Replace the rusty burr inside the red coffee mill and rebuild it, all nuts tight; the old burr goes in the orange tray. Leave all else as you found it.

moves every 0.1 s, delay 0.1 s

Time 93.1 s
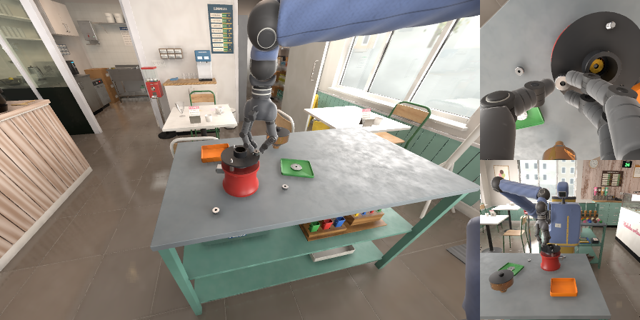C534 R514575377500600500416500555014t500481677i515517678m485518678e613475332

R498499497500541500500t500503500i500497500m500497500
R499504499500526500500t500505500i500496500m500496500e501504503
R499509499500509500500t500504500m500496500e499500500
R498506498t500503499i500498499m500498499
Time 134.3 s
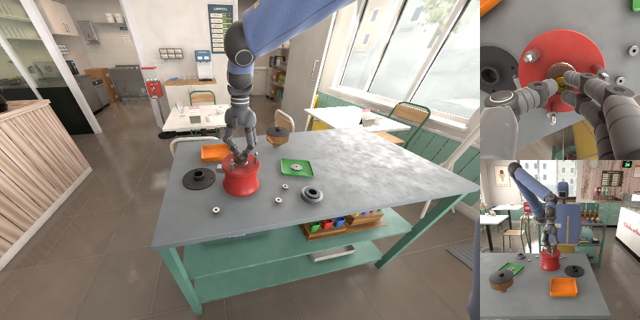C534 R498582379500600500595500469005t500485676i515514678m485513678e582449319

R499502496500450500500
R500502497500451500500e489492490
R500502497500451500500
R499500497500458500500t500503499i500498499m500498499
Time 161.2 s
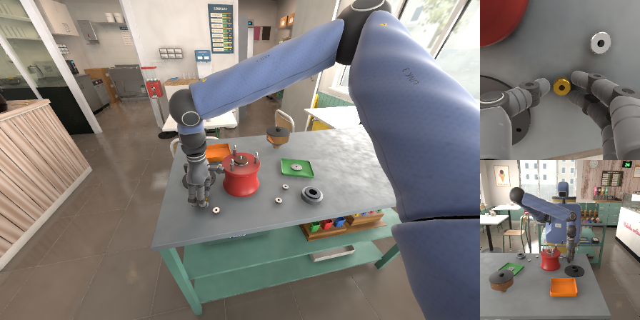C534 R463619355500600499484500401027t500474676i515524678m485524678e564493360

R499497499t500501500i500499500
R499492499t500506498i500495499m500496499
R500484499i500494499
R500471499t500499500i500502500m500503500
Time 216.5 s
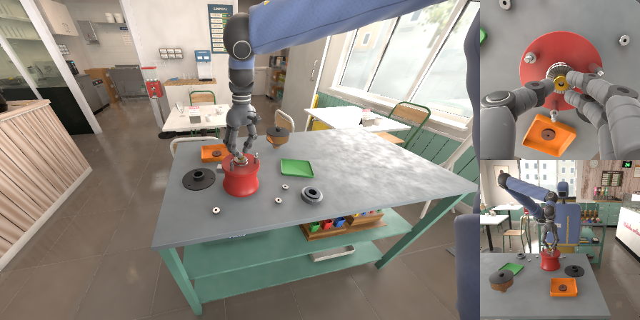C534 R499580379500600500423500436014t500481677i515517678m485518678e597469335

R498498500500452500500e495491494
R498499500500453500500
R497499499500453500500e494492494
R498499498500452500500
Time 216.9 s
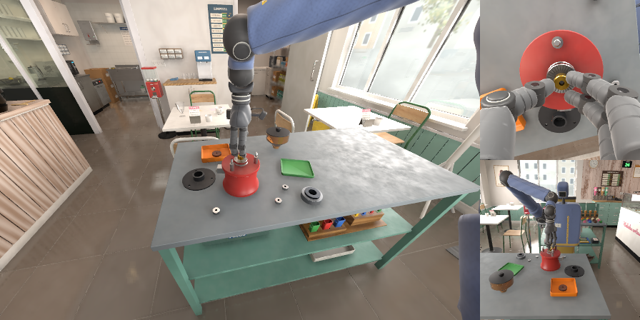C534 R499580380500600500477500403014t500481677i515517678m485518678e595465332

R498498498500453500500e494490492
R498499499501453500500
R498498499501452500500
R498499498500453500500e494491493
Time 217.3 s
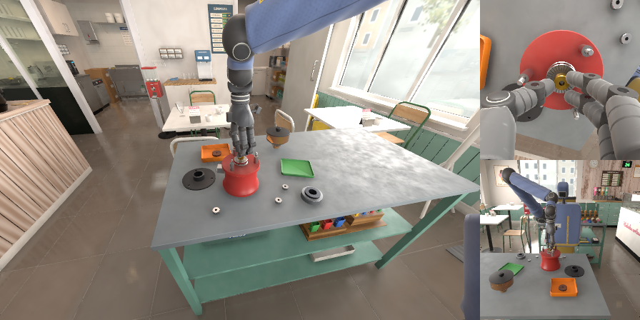C534 R498580380500600500557500418014t500481677i515517678m485518678e592459328

R499499498500453500500
R498498497500453500500e493490491
R499499497500453500500
R499498498500452500500e492490491
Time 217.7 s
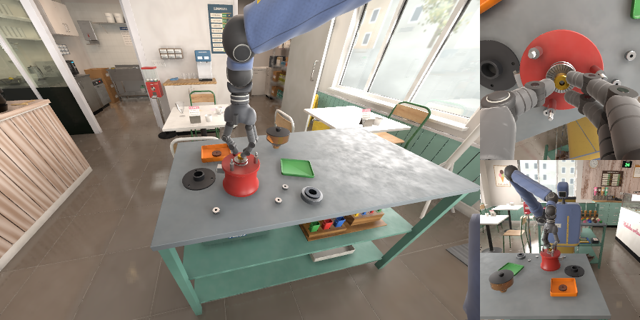C534 R498580379500600500597500477014t500481677i515517678m485518678e588455324

R500499498500453500500
R499499498500453500500
R499498498500453500500t500496500i500504500m500504500e491490491
R500498498500452500500
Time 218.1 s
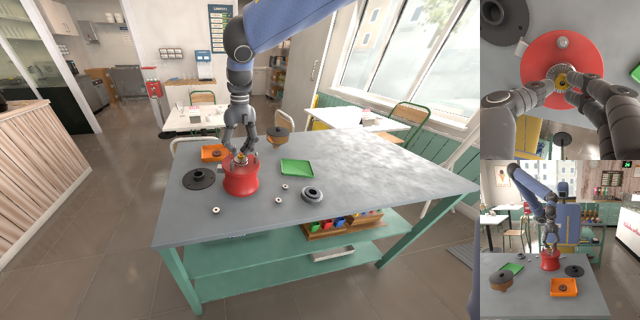C534 R498580379500600500588500548014t500481677i515518678m485518678e584450320

R500498498500454500500e492491490
R500503499500469500500
R499507499e504507509
R499508499e510512515
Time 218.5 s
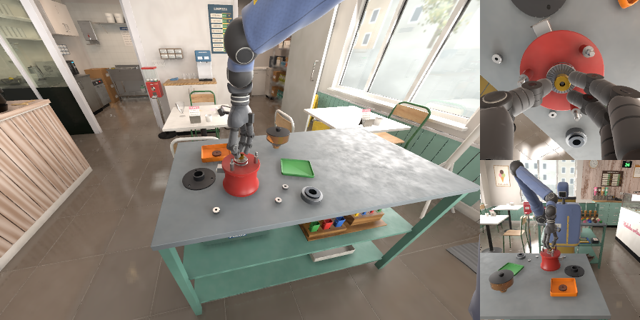C534 R498580379500600500551500586021t500477677i515521678m485521678e580446316

R500508499500500500500t500503500i500499500m500498500e509512514
R499504498t500505500i500496500m500495500e505508509
Rt500505500
Rt500501500i500496500m500495500
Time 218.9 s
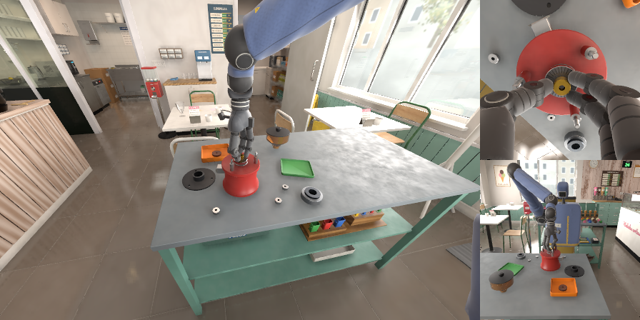C534 R498584378500600500549500587017t500480677i515520678m485519678e583450320

R499499499t500503499i500499500m500498499
Rt500512495i500492497m500490496
Rt500522490i500485494m500484493
Rt500525488i500482493m500481492
Rm500481492
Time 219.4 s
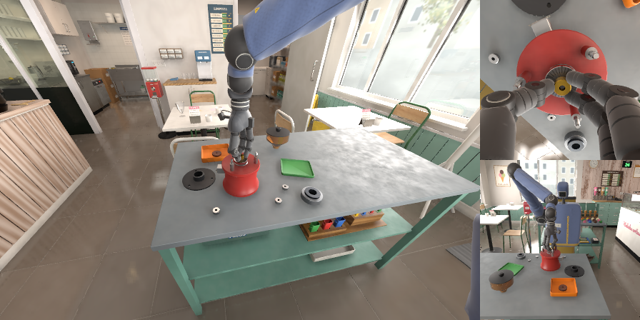C534 R498584378500600500549500587013t500482676i515517677m485518678e583450321

hold
Rt500523489
hold
hold
R498498500500520500500e521525522
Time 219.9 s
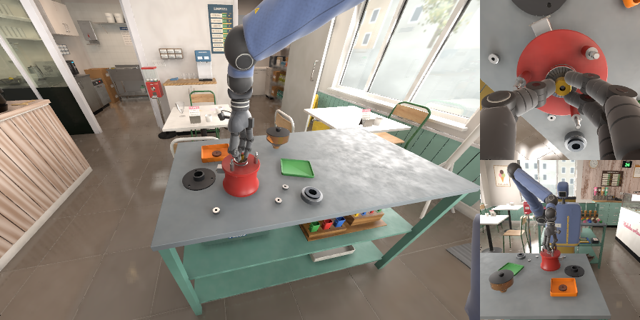C534 R498584378500600500549500587011t500483676i515516677m485517677e583450321

R498498500500541500500e530538533
R500498501500547500500
R499498500500547500500
R499498500500547500500
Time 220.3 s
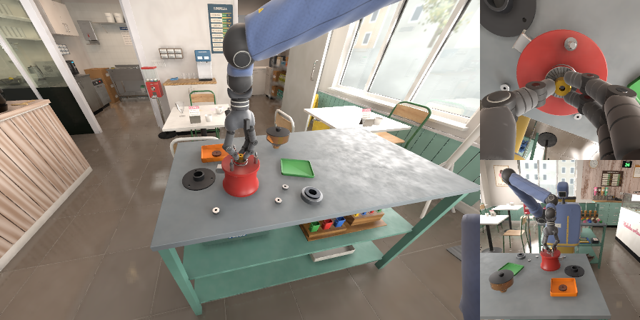C534 R498584379500600500589500546010t500483676i515515677m485516677e591460329

R499498500500547500500e505512509
R499498500500548499500
R500498499500547499500
R500498499500547500500e506511508
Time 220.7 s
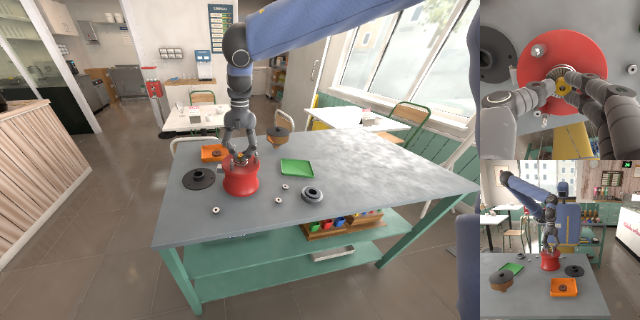C534 R498584379500600500597500475010t500483676i515515677m485516677e594465333

R500498499500546500500
R500498499500547500500
R500498498500545500500e502504502
R500498498500544500500
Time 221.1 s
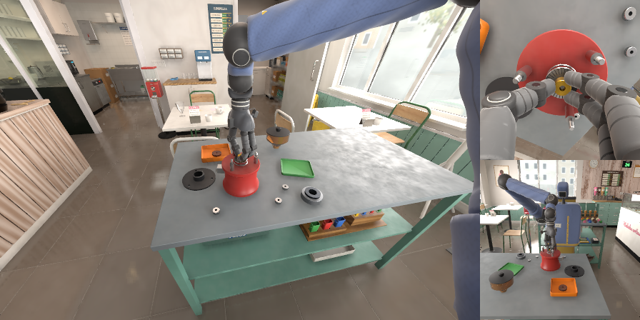C534 R498584380500600500564500423010t500483676i515515677m485516677e597470336

R500498498500544499500e503506504
R500498498500546500500
R500498498500546500500e505510507
R500498497500547500500
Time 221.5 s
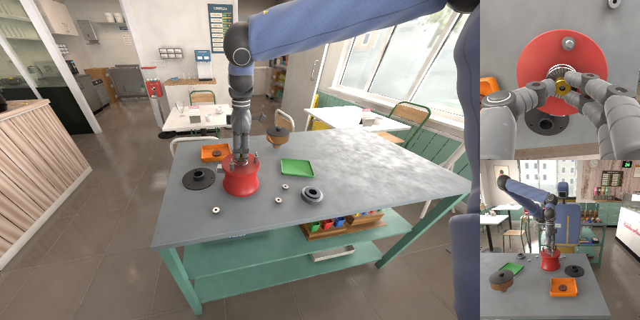C534 R499584380500600500491500400010t500483676i515515677m485516677e598472337

R500498497500547500500e504510506
R500498497500546500500
R500498497500547500500
R500498497500547500500e503510506
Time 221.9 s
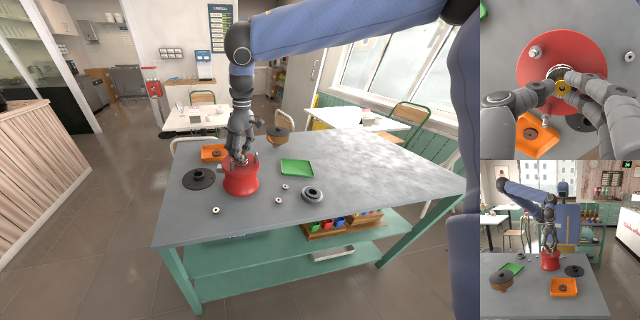C534 R499584379500600500434500425010t500483676i515515677m485516677e600476340

R499498497500547500500
R499498497500546500500e502509506
R499498497500547500500
R499498497500546500500e502508505
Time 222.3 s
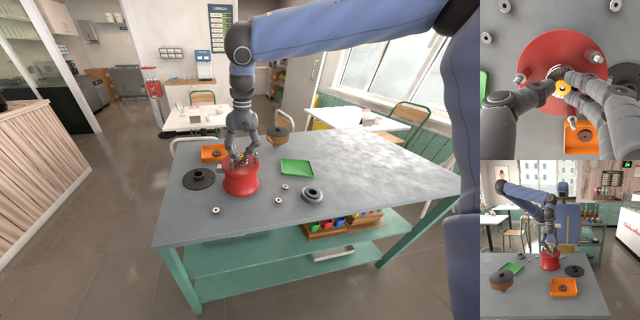C534 R499584379500600500400500497010t500483676i515515677m485517677e601480342

R499498497500545500500
R498498497500544500500e498496498
R498498497500542500500e497491494
R498498497500542500500
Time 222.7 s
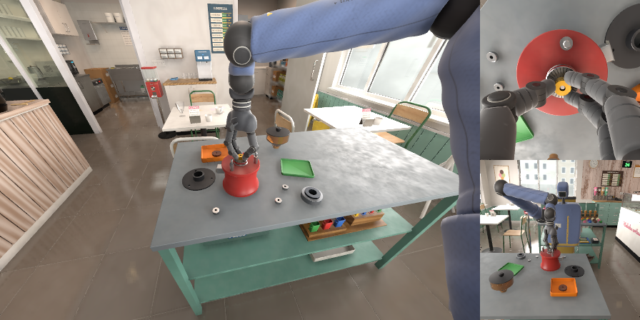C534 R499584378500600500416500555010t500483676i515515677m485517677e601481342

R499498498500545500500e502507504
R499498498500547500500
R499498498500535500500
R499498499500514500500
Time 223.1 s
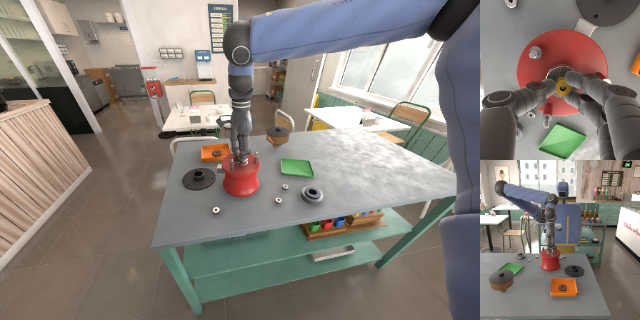C534 R499584378500600500476500597010t500484676i515515677m485517677e601482343

R500498498500503500500
hold
R499499499500500500500
hold
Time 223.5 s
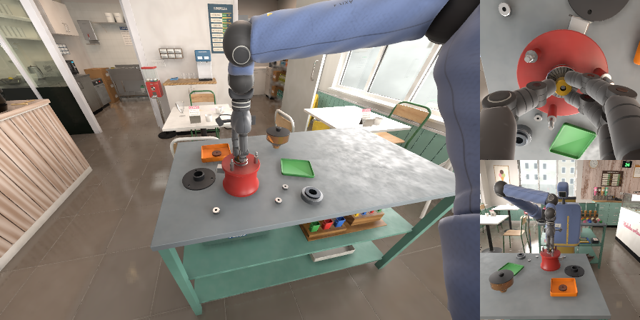C534 R499584378500600500482500598010t500484676i515516677m485517678e602483344

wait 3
Rt500513495i500492497m500489496
Rt500501500i500499500m500499500
Rt500499500i500501500m500501500
Rt500498500i500502500m500503500
Rt500497500i500504500m500503500
Rm500503500
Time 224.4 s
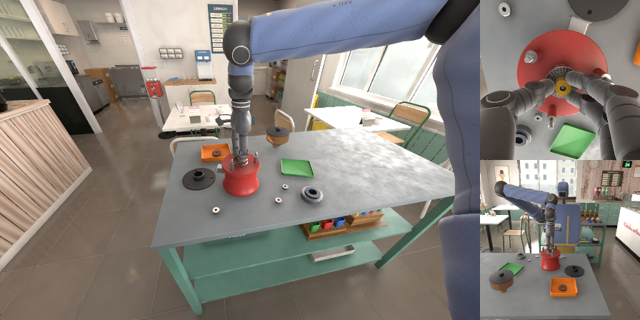C534 R498584378500600500482500598015t500481677i515517677m485520678e602483344

Rt500497500i500503500
Rm500501500
hold
hold
R499498499500492500500t500499500
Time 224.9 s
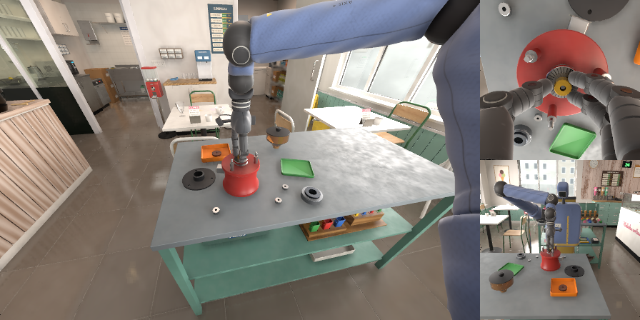C534 R499584378500600500482500598021t500478677i515521677m485522678e602483344

R500498499500474500500i500501500
R501498499500461500500t500499500e500494496
R501498499500456500500t500499500i500501501
R500498499500454500500e499493495
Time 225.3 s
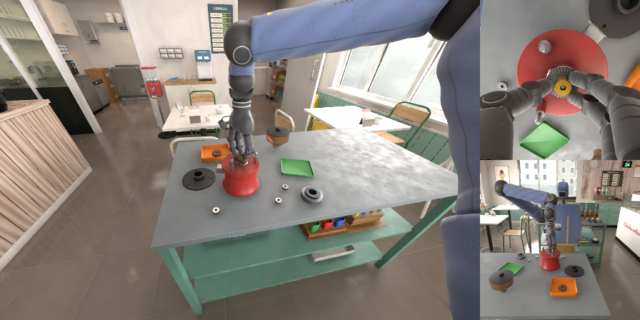C534 R499584378500600500443500582022t500477677i515521677m485522678e602482343

R500499500500453499500m500501500
R499498500500452500500
R499498500500452500500e499493496
R500499501500453500500
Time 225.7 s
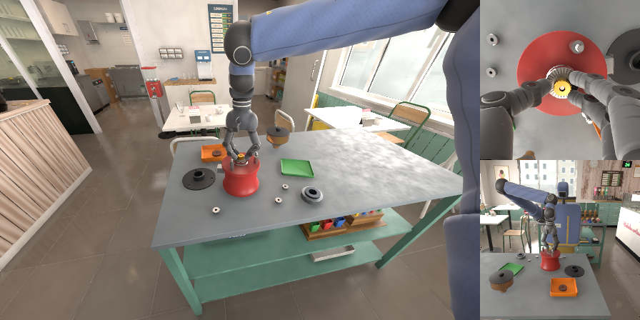C534 R499584378500600500403500523023t500476677i515522678m485523678e601479341

R499498500500452500500e497492495
R499499500500453500500
R498498500501453500500e496492495
R498498500501459500500
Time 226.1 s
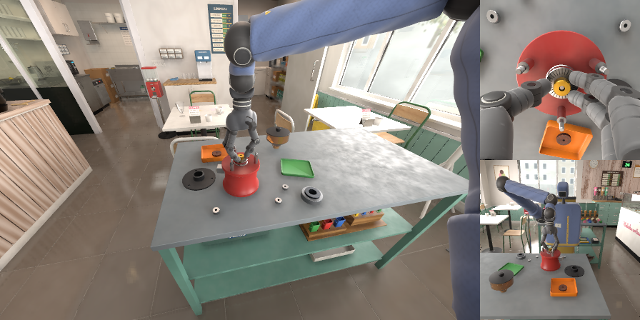C534 R499584379500600500412500453024t500476677i515522678m485523678e599475339

R499499499500477500500
hold
R499500499500499500500
Rt500502500i500498500m500498500
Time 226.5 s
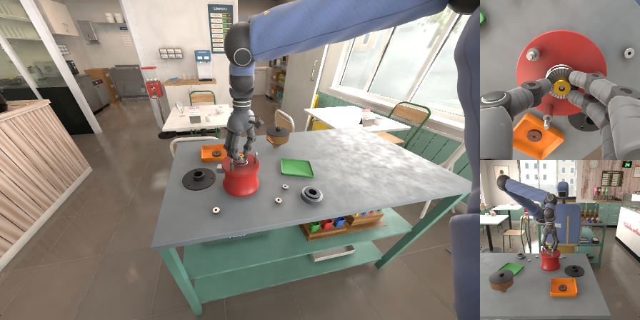C534 R499584379500600500430500429024t500476677i515522678m485523678e598473338

Rt500505500i500495500m500495500
Ri500495500
Rt500505500i500494500m500495500
Rt500499500i500494500m500495500
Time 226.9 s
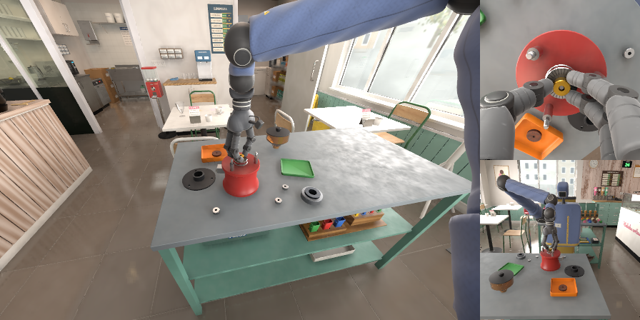C534 R499584379500600500430500429017t500479677i515518678m485519678e598473338

Rt500507497i500495498m500495498
Rt500516493i500489495m500488495
Rt500526488i500484492m500482492
Ri500484493m500482492
Rm500481492
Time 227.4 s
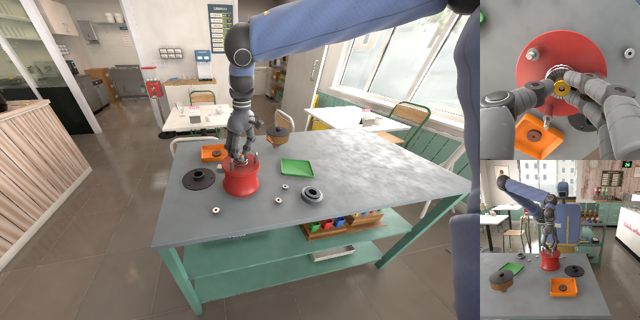C534 R499584379500600500430500429012t500482676i515514677m485517678e598473338

Rt500524489
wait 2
R499498498500512500500
R499498498500525500500e502504502
R499498498500529500500
R499498498500528499500
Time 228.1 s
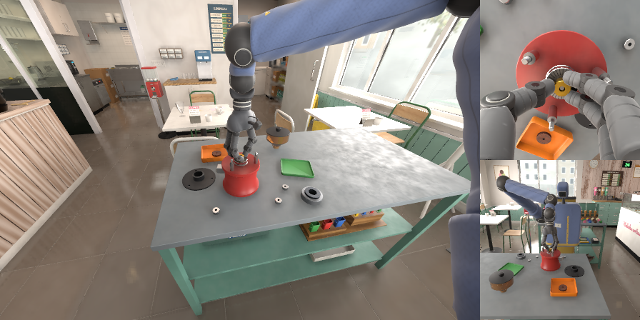C534 R499584379500600500418499443011t500482676i515513677m485518678e599473338

R499498498500528499500e501504503
R499498498501529500500e498492494
R499498499501529500500i500489495m500478491e498492494
R499498500500528500500
